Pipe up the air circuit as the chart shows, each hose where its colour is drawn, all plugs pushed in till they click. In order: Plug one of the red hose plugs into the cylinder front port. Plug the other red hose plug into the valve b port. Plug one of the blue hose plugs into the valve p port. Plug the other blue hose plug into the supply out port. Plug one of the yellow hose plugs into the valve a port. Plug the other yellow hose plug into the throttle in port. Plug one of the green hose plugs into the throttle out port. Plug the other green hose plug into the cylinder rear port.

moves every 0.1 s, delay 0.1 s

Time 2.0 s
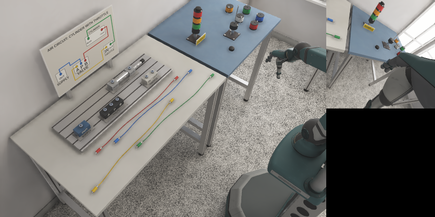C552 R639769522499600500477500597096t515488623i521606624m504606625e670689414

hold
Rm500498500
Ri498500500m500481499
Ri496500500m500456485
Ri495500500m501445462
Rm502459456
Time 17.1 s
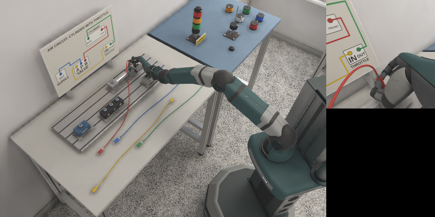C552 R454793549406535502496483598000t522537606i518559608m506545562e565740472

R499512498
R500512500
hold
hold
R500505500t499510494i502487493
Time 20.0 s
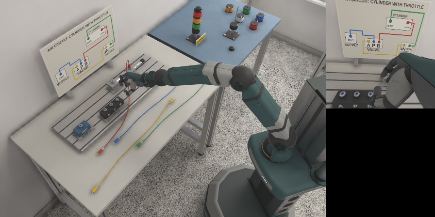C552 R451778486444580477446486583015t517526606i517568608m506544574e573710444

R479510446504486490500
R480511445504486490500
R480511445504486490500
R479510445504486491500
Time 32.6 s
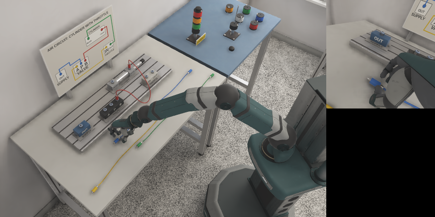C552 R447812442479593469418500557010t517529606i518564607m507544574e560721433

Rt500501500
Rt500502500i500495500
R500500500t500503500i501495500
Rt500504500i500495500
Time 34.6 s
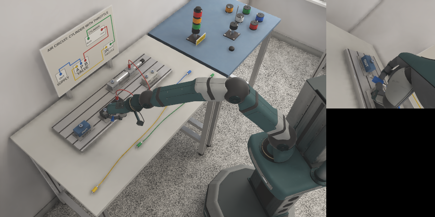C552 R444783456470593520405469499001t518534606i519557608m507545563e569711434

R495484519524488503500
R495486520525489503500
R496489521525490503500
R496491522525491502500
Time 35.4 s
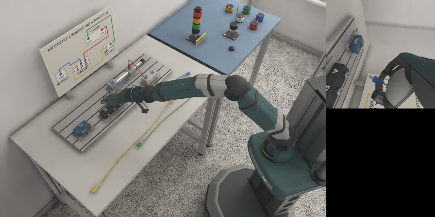C552 R439772476450555566415483450002t518535606i519557608m507545562e568712438

R496517520521496501500m500499501
R497525514515498501500
R499527508508499500500
R500523503
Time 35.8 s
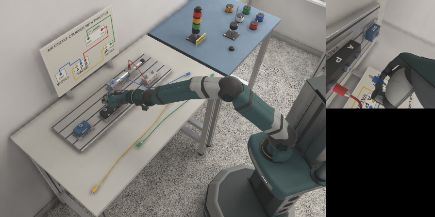C552 R436780485444531577419500442002t518534606i518557608m507545562e563719441

R500513501
hold
hold
hold
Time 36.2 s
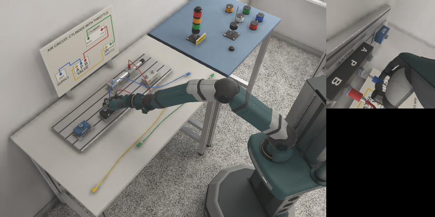C552 R436784486444530577419500442002t518534606i518557608m507545562e562721442

hold
R500502500501500500500
R501504500503499501500
R501506500503499501500
R500506500502499501500
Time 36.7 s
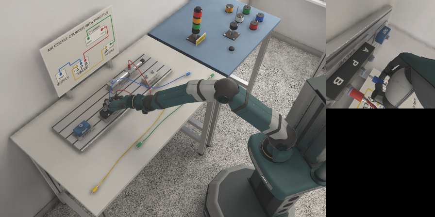C552 R436786486444528578419501441002t518534606i519557608m507545562e562721442

R500506500
R500506500501500500500
R500505500
R500505500
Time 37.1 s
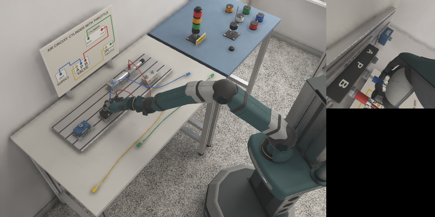C552 R436788486443526578419502441002t518534606i519557608m507545562e561723442

R500504500499500501500
R501505500498501502500t501512494i503486491
R501506500498501502500t501515492i503485489m500500501
R500507500498501502500t502517491i504483488
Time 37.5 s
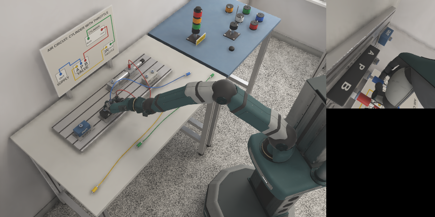C552 R437789486443526578419498441002t517535606i519557608m507545562e560724442

Rt503519489i505481485
R500506501500500500500t504521488i505479484
hold
hold
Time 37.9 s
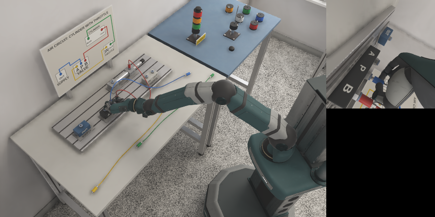C552 R437790486443526578419497442001t517535606i518557608m507545563e560724443

R500507500499500501500
R501509501498501502500
R501511501497501503500
R500513501497501503500
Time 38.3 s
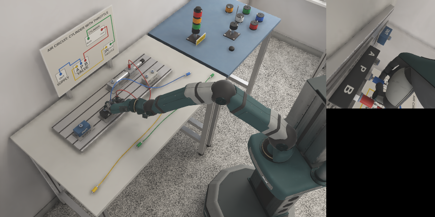C552 R437790486443526578419493442001t516535606i518557608m507545563e559725443

R500515501498501502500
R500516501498500501500t505521487i505480485
hold
R500514500499500499500
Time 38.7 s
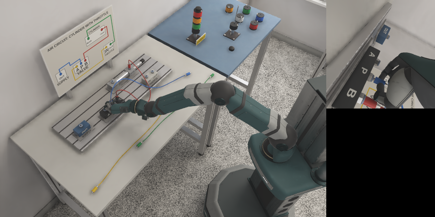C552 R437791486442525577419487443001t514536605i518557608m507545563e559726443

hold
hold
hold
R502510500
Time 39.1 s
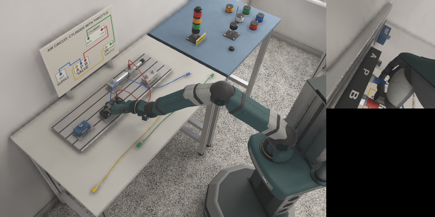C552 R437792486442526577419487443001t513536605i518557609m507545563e558726443

R504510500
R503510502
R502510503
R500510503500500499500
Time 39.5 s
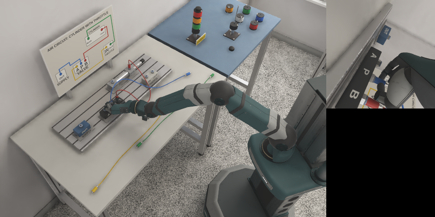C552 R437792486442526577419487443000t513536606i518558609m507545563e558726443

R498510503
R498511501
R497511499
R498511498
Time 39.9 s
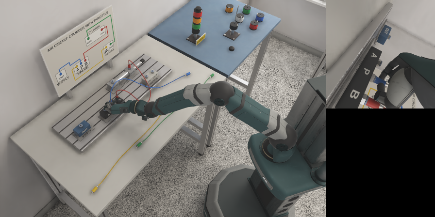C552 R437792486442526577419487443000t513536605i518558609m507545563e558727443

R500511497500500500500
R501511498
R503511498
R504511499
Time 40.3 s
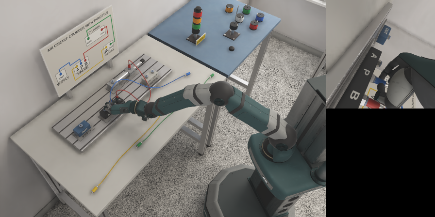C552 R437792486442525577419486443000t513536606i518558609m507545563e558727443

R504511500
R504512502499501499500
R503512503
R501512501
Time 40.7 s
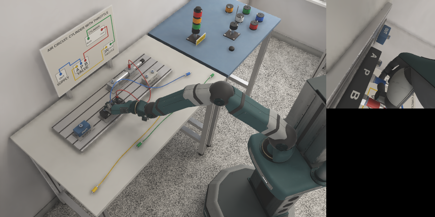C552 R437792486442525577419486444000t513537606i518558609m507545563e558727443

R500512499500500499500
hold
hold
R500506500500500499500t504510494i503488493
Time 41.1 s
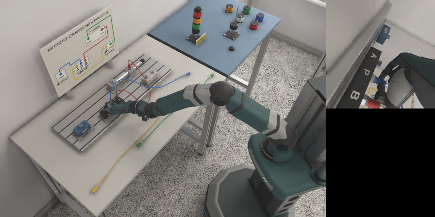C552 R437792486442525577419485444000t513537606i518558609m507545563e558727443

R500500500500500500500t500499500i500499500
R501500500t499498500i499502500
R501500500t499496500i498504500
Rt500492500i498509499m500499503
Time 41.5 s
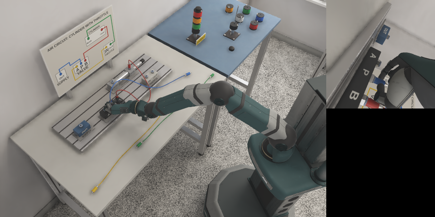C552 R437792486442525577419485444003t513535606i519560609m507545563e559726443

R501499499t502493500i498508498m500499507
R505497493500499500500t504496501i499505499m500498507
R510494486t503497501m500500506
R514490483499498500500t502498500m500500505
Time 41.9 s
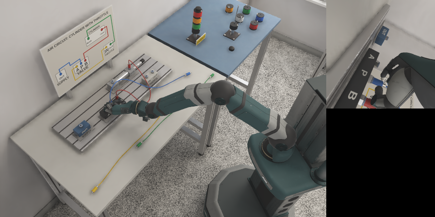C552 R439791483441525577419485443013t516527606i517568608m507543570e560723442

R516485483498498499500
R516473487496499498500
R517461492493501497500
R522455500490502495500
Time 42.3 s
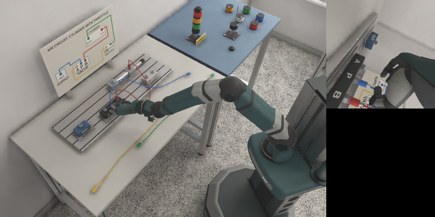C552 R445782477440530574420484442015t517526606i517568608m507543574e566715439

R527457508488505493500
R534472520486508493500
R540490530485510494500
R541503537486512494500
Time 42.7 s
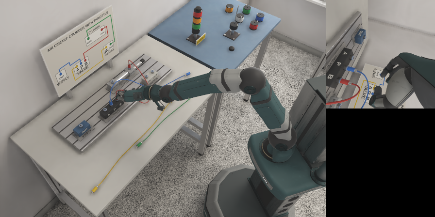C552 R461768484452551571413481455015t517526606i517568608m507543574e584700437

R540509540487513494500
R540510541487513495500
R541511541487514495500
R541511541487515496500
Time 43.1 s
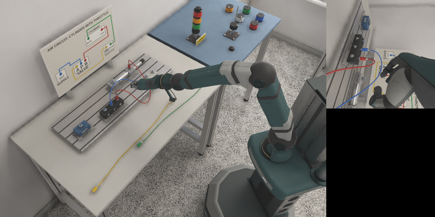C552 R477772498468566568405481474015t517526606i517568608m507543574e590697440

R541511541487515496500
R541511541487516496500
R542511541487516497500
R541511541488516497500
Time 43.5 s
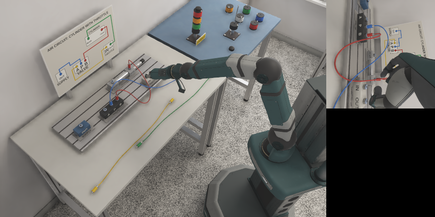C552 R497778517489582557401484503015t517526606i517568608m507543574e596696445

R541511541488517498500
R542511541488518498500
R543511541488518498500
R543511541488518499500
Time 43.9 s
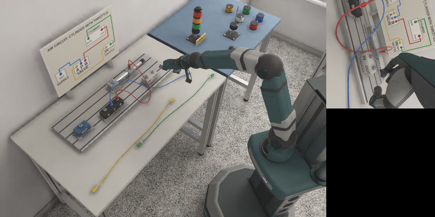C552 R513783531502590544405489528015t517526606i517568608m507543574e598697449

R541512541488518499500
R537517536490516499500
R532522530492513499500
R524529522494510500500
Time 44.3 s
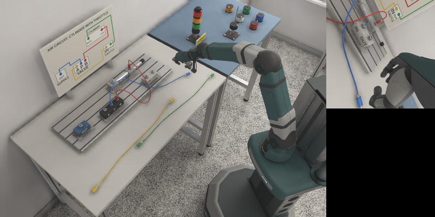C552 R530790546512596526415497552015t517526606i517568608m507543574e599700458

R516533516496507500500
R509532509
R505525504500501500500
R502514500
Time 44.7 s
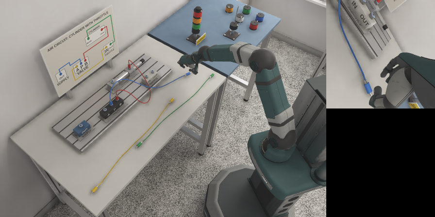C552 R536804552515597519420500560015t517526606i517568608m507543574e597705466

R501505500
hold
R500499500
hold
hold
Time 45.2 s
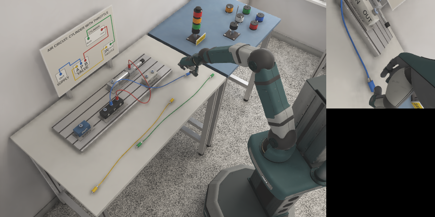C552 R536805552515597520420500560015t517526606i517568608m507543574e597706467

R500507500
R500515500t501504501i500495500
R499518500
R500516500t501504500i501495500
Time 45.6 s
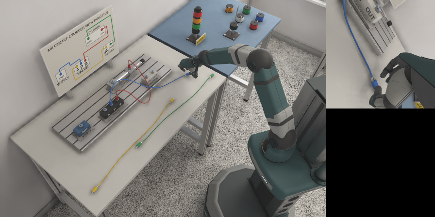C552 R536809552515597520420500560012t517528606i517565608m507543574e596707468

R500509500i501495500
Rt500502500i501495500
Rt500502500i500495500
Rt500503500i500495500
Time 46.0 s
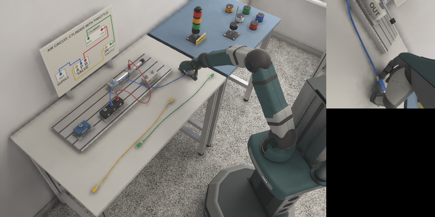C552 R536813552515597520420500560006t518531607i518560608m507543574e595708469

Rt501503498i501496498
Rt501512493i502489492m500500498
Rt502519488i504483487m500500497
Rt502520488i504482487m500500497
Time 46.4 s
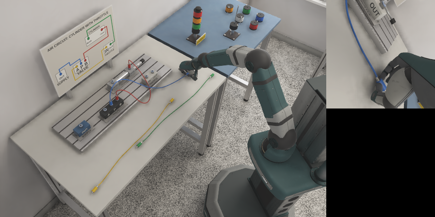C552 R536813552515597520420500560002t517533606i519557606m507543573e595708469

Rt503521488i504480488m500500497
Rm500500497
R500493500500502502500t502518490i503483489m500500497
R499482499500504504500t502516491i503485490m500500497
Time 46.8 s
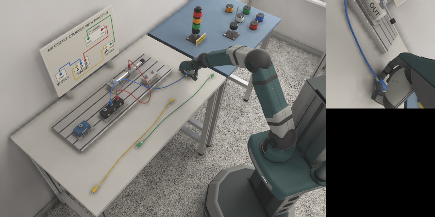C552 R536812552514597520420500560001t517534606i519556608m507544569e595708469

R494473494500506507500t502514492i502486491m500500497
R485468488500507510500t502513493i502487492m500500497
R474471480499506512500t502512493m500500497
R464479472499504513500t502511494i501488493m500501498
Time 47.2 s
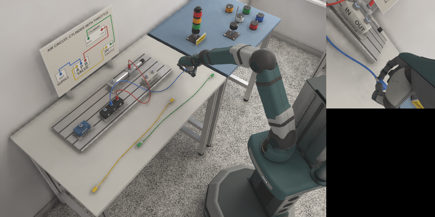C552 R531801548504598518426490567001t517534606i520556608m507544565e597704464

R458484467498503514500i501489493m500501498
R455485465497502515500
R455484465497502515500t503510494
R456485466496501515500
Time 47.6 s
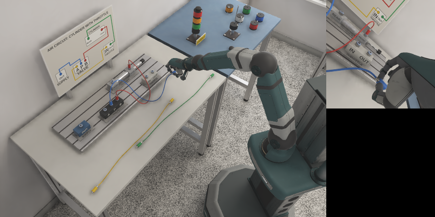C552 R510792532481597515434476571001t517534606i521556608m507545563e595700455

R455485465495501515500
R454485465494501515500t503510495
R455485465494500515500
R456485465493500515500
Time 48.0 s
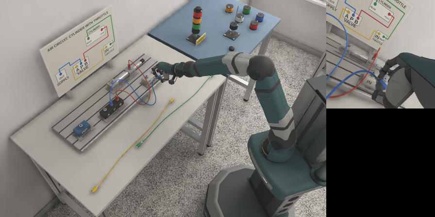C552 R492786519462592508440469574001t517534606i521556608m507545563e592700451

R455485465492500515500
R455485465492499514500
R455485465491499514500
R456486465490499515500
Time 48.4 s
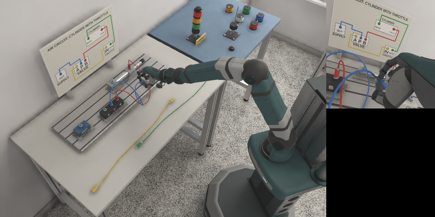C552 R472779504444583498447466577001t517534606i521556608m507545563e586702448

R455486465490499515500
R455488465489499514500
R455490465488498514500
R455493465488498514500
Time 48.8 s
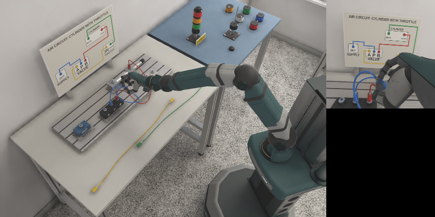C552 R450772487426565483453469583001t517534606i521556608m507545563e576708444

R454497465488498514500
R454500465487498514500
R454505465486497513500
R455509466486497513500t504510495i499490494
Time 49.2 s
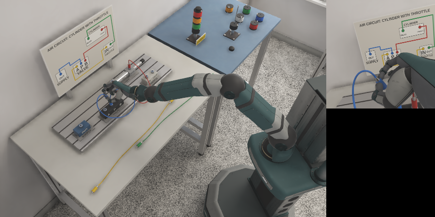C552 R429771471416545469456477587001t517534606i521556608m507545563e563719442

R455512466486497513500
R455514467486497512500
R461516471487497511500
R470519478489497509500
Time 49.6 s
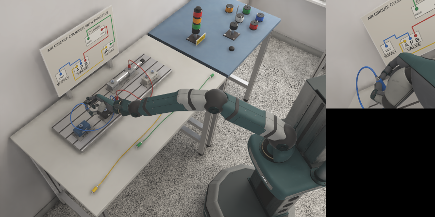C552 R410776456412522457454488588002t520534606i518557608m507545563e550739438

R480521486493498506500
R489523493496499503500
R495517497
R498507500
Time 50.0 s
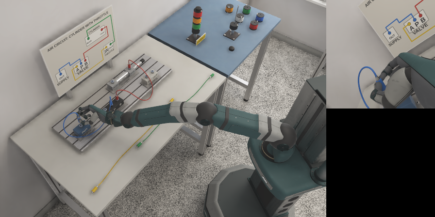C552 R404784451412514454453492588002t520534606i518557608m507545563e546751437

R500501501500500501500
hold
hold
R500501500502500501500
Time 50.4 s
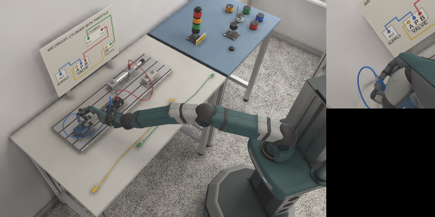C552 R404785451412513454453492588002t520534606i519557608m507545563e545753437

R500502500504500501500
R500504501506500502500
R500504501508500503500
R500504500507500502500
